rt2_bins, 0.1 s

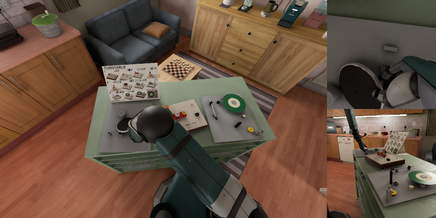R 182 596 74, 8 93 -37, 6 -38 -93, 5, tips 18 46 122, 24 68 126, 5 63 125. Base. Head 32 58. Camera -2 210 903, 45 28 -85, 53 -85 0

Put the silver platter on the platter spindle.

0 128 129 128 128 128 128 255 128 128 128 128 128 128 129 129 129 128 128 128 128 128
